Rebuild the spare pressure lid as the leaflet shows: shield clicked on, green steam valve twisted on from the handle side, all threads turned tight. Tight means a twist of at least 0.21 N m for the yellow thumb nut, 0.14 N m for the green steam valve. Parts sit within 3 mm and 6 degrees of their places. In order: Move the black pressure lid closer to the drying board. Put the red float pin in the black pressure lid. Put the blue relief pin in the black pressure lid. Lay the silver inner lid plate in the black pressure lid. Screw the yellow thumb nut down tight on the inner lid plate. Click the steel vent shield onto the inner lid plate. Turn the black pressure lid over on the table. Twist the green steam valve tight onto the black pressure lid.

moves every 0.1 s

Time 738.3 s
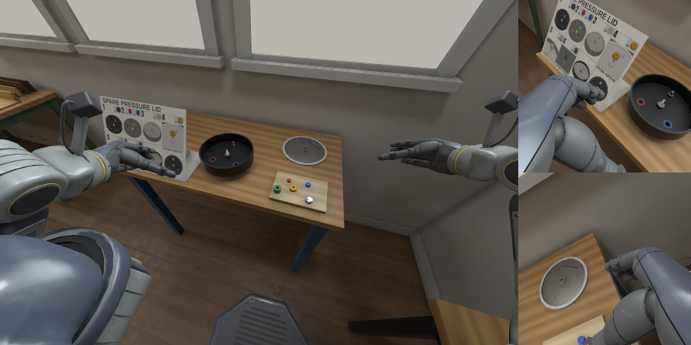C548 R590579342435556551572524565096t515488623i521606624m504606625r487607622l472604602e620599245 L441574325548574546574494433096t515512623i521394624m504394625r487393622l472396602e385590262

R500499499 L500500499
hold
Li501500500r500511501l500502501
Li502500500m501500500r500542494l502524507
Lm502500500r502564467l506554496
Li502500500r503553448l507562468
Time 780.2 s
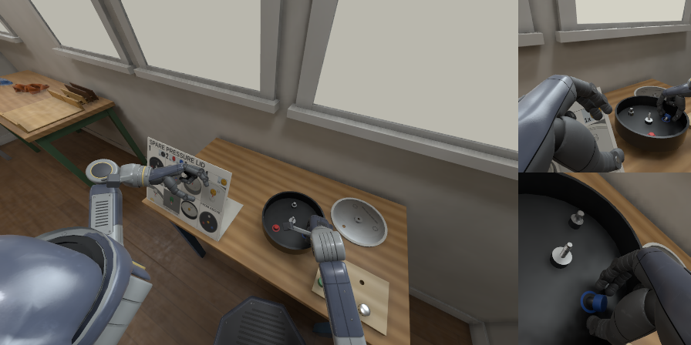C548 R548660318495600502539500592033t515523625i524571626m506571626r490540566l479539560e549635219 L454610331569569476438538431045t515483624i524423625m506423625r490460566l478461560e415624263

Ri500488500m500487500
Rt500505499i500497499m500498499l500500499
Rt501508497i499497498m500498498r500500498l500500498
Rt501513495i499496498m500497497r500500497l501500497
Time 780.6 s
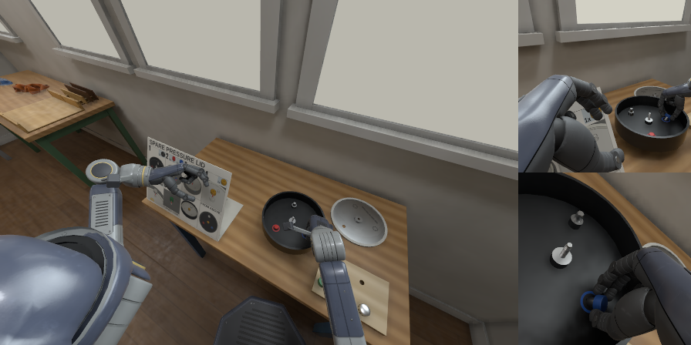C548 R548660318495600502539500592016t515532624i524563625m506563625r490540565l478539559e550635219 L454610331569569476438538431045t515483624i524423625m506423625r490460566l478461560e415624263

Rt501511496m500495498
Rt501510497i499494498r500500497l501501497
Rr500500497
Rl500500498
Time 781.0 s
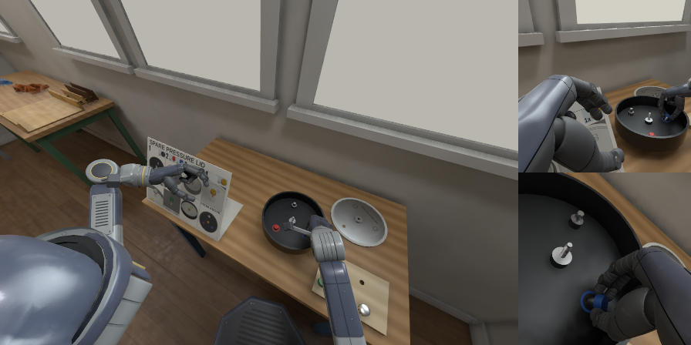C548 R548660318495600502539500592015t515533624i524562625m506563625r490540561l479540555e550635219 L454610331569569476438538431045t515483624i524423625m506423625r490460566l478461560e415624263

Rr500500497l500500498
R500500499499500499500
R500499500498500496500r500501497l500501498
R499499500496500492500
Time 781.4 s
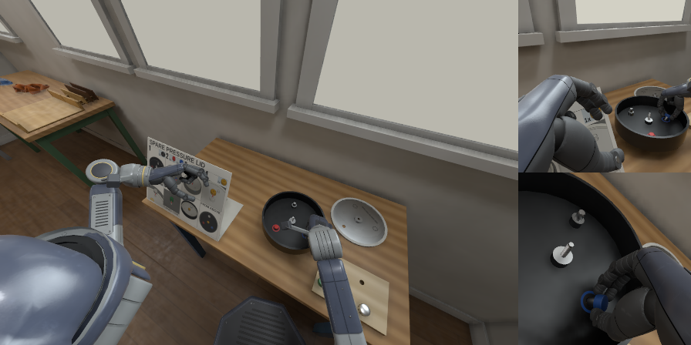C548 R548660318500600500539500592015t515533624i524562625m506563625r490540558l479540553e551635220 L454610331569569476438538431045t515483624i524423625m506423625r490460566l478461560e415624263

R498499501495500488500r500501498l500501498
R496500501494500485500
R496501501493500484500
R496501501493500484500r499501499l500501499e532497544
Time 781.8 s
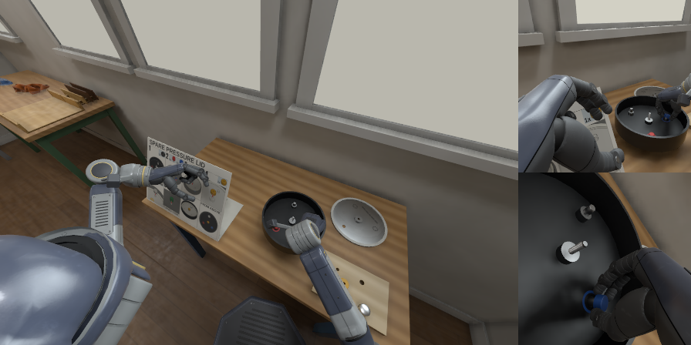C548 R547660319523597490539500592015t515533624i524562625m506563625r490541557l478541552e562636233 L454610331569569476438538431045t515483624i524423625m506423625r490460566l478461560e415624263

R496500501493500485500
R497501501494500487500
R497501500495500490500r500502499
R499500500497500494500
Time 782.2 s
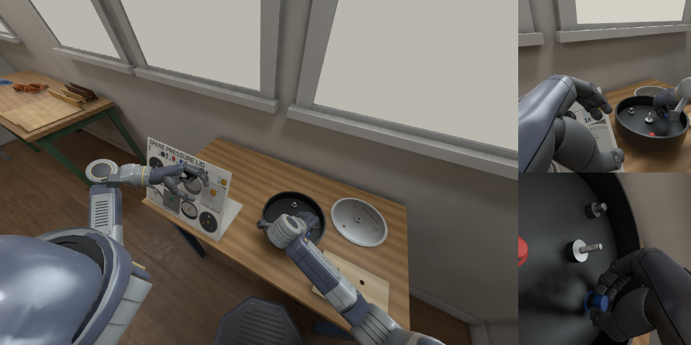C548 R546660319540590483539500592015t515533624i524562625m506563625r490543556l478542551e570633249 L454610331569569476438538431045t515483624i524423625m506423625r490460566l478461560e415624262

R500500499
hold
R501500498500500500500
hold
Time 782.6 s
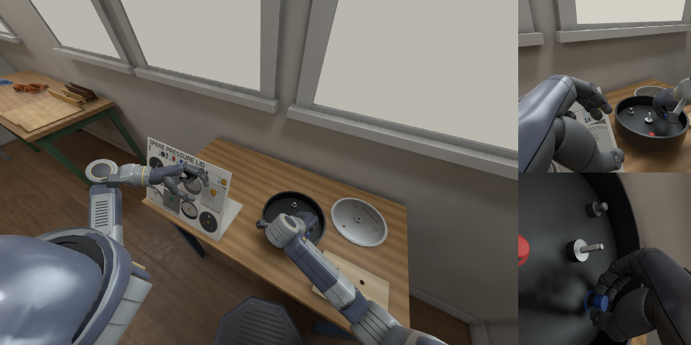C548 R546660319541589483539500592015t515533624i524562625m506563625r490543556l478542551e570633251 L454610331569569476438538431045t515483624i524423625m506423625r490460566l478461560e415624263

Rt500505499i500497499m500498499
Rt499500500i500499500m500499500
Rt500499500i500502500m500502500
Rt500498500i500503500m500503500
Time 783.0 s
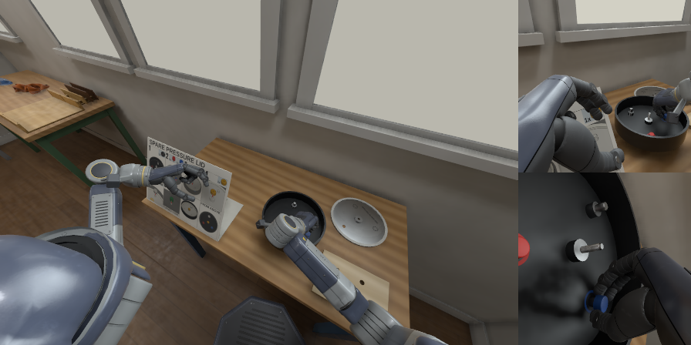C548 R546660319541589483539500592018t515531624i524563625m506564625r490543556l478542551e570633251 L454610331569569476438538431045t515483624i524423625m506423625r490460566l478461560e415624263

Rt500497500i500505500m500504500
Rt500493500i500508500m500506500r500499502l500499501
Ri500509501r500496504l501498505
Ri500508501r500499505l500499503
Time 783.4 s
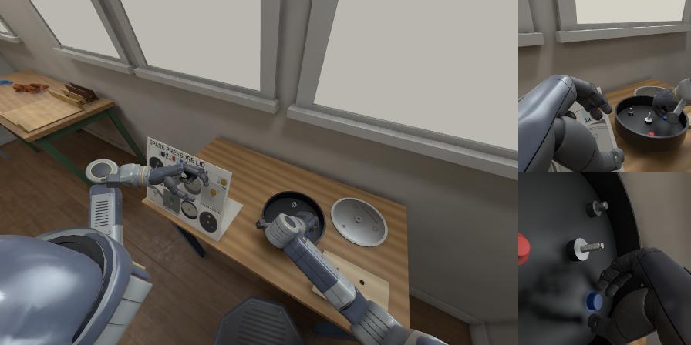C548 R546660319541589483539500592030t515525624i524570625m506570625r490541558l478540554e570633251 L454610331569569476438538431045t515483624i524423625m506423625r490460566l478461560e415624263

Rt500498500i500506501r500499503l501498506
Rr500501505
hold
Rl500500502
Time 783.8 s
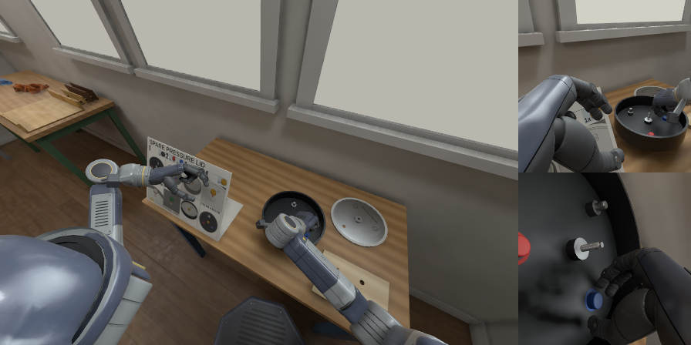C548 R546660319541589483539500592034t514524624i523574625m506570625r490541564l479539558e570633251 L454610331569569476438538431045t515483624i524423625m506423625r490460566l478461560e415624263

Rt501499500r500500502
R501500499l500500501
Ri500501500r500499501
R501499499t500496500i500504500m500504500r500499501
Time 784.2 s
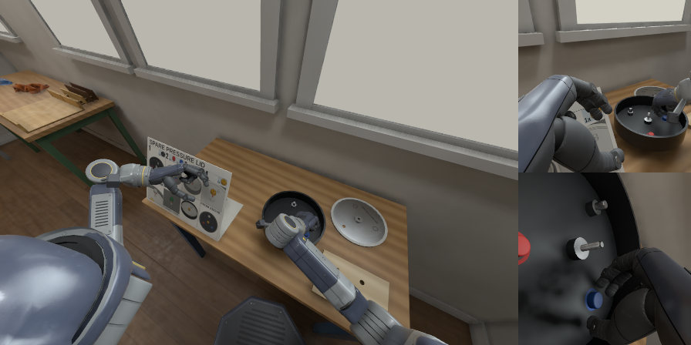C548 R546660319541589483539500592035t515523624i523574625m506570625r490541565l478539559e570633251 L454610331569569476438538431045t515483624i524423625m506423625r490460566l478461560e415624263

R501491499500499500500t500494500i500506500m500506500
R501479499500498501500t500495500i500504500
R508472501501493503500i500499500
R517470503502487505500
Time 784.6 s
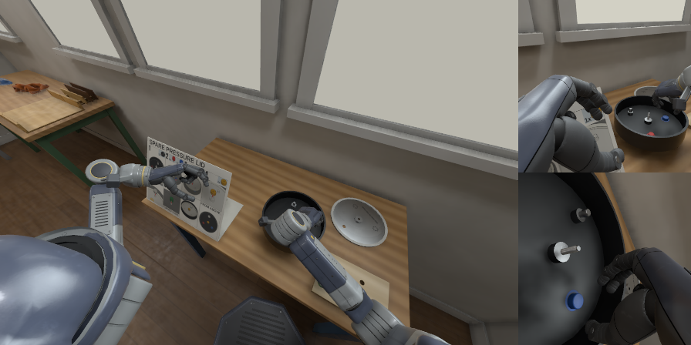C549 R547652319540590485534500594045t515518624i523579625m506576625r490540566l478539559e571633251 L454610331569568476438538431045t515483624i524423625m506423625r490460566l478461560e415624262

R526476505502484506500
R533485507501483507500
R538492509501483507500e496504471
R539497511501482507500
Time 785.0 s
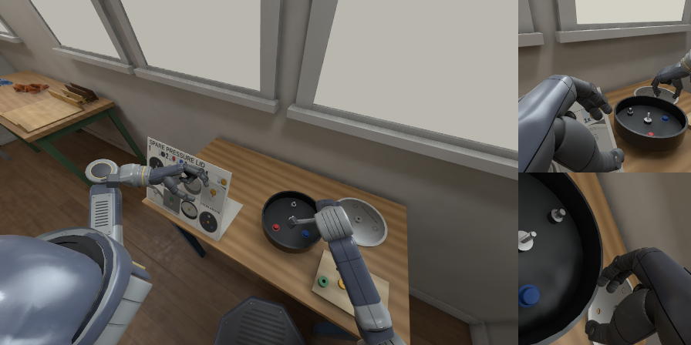C548 R562645325531595497506501600044t515517624i523576625m506576625r490540566l478539559e571635239 L454610331569569476438538431045t515483624i524423625m506423625r490460566l478461560e415624263

R539500511501482507500
R539503511501483506500
R539506510500483506500
R538508510499483507500
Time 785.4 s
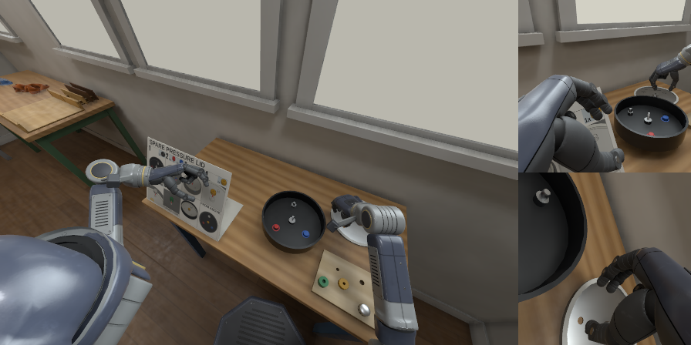C548 R577647330523597503482501598044t515517624i523576625m506576625r490540566l478539559e574634236 L454610331569569476438538431045t515483624i524423625m506423625r490460566l478461560e415624263

R537509511498482507500
R537510511498482507500
R537511510498483507500e538483511
R535513510498483507500
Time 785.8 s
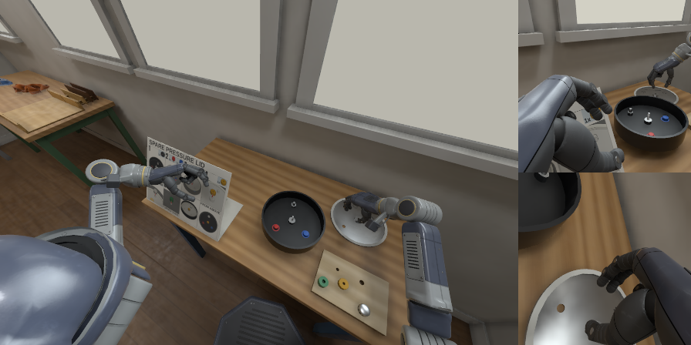C548 R595652336510599504454501589044t515517624i523576625m506576625r490540566l478539559e589629240 L454610331569569476438538431045t515483624i524423625m506423625r490460566l478461560e414625262

R534516510497483506500
R532518510497483506500
R525520508497486505500
R515522504498489504500
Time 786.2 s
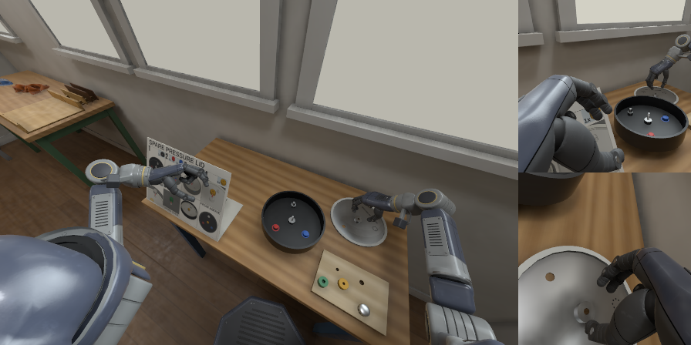C549 R607661340501600500435500576044t515517624i523576625m506576625r490540566l478539559e601619249 L454610331569569476438538431045t515483624i524423625m506423625r490460566l478461560e414625262

R507515501499494502500
R502505499500498500500
hold
hold
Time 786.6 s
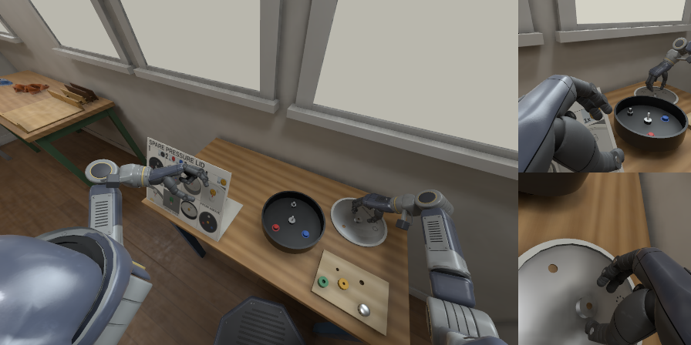C548 R608664340500600500432500573044t515517624i523576625m506576625r490540566l478539559e602618252 L454610331569569476438538431045t515483624i524423625m506423625r490460566l478461560e414625262

hold
hold
R499500500
hold
R499500499
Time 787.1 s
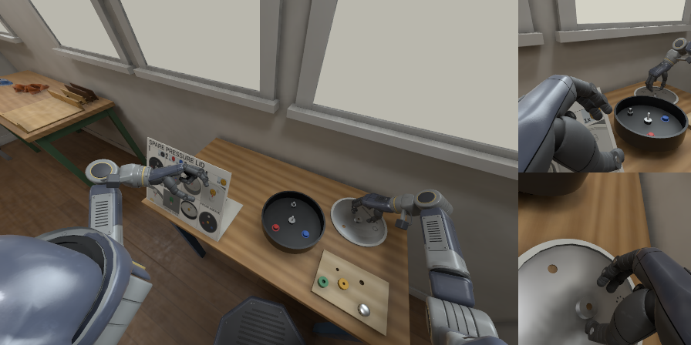C549 R608664340500600500432500573044t515517624i523576625m506576625r490540566l478539559e602618252 L454610331569569476438538431045t515483624i524423625m506423625r490460566l478461560e414624262

hold
hold
R499509498t500503500i500497500m500498500
R499518498i500498500m500499500
R499517498t500508499i500496499m500497499r500500498l501500499
